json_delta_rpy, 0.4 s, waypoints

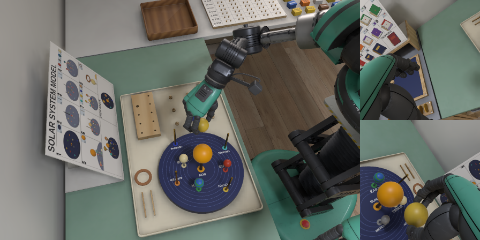R 522 -143 205, 0 0 -100, 93 37 0, 36, tips 15 20 124, 24 71 125, 6 71 125, -9 41 59, -21 40 54. L 404 252 320, 0 0 -100, -100 -1 0, 96, tips 15 12 123, 21 -106 124, 4 -106 125, -12 -107 122, -28 -104 102. Base. Camera 717 257 911, -17 -52 -84, -94 34 -2

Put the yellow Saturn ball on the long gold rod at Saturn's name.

{"right": {"position": {"x": -24.1, "y": 118.6, "z": 10.7}, "rotation": {"roll": 0.1, "pitch": 0.4, "yaw": 11.0}, "grip": 0.22, "thumb": {"thumb_x": 0.1, "thumb_y": 5.8, "thumb_z": -0.8}, "index": {"index_x": -0.2, "index_y": -2.4, "index_z": -0.5}, "middle": {"middle_x": -0.1, "middle_y": -3.7, "middle_z": -1.0}, "ring": {"ring_x": -0.1, "ring_y": -0.3, "ring_z": 0.4}, "little": {"little_x": 0.3, "little_y": 0.0, "little_z": 0.1}}, "left": {"position": {"x": 0.2, "y": 0.1, "z": -0.1}}}
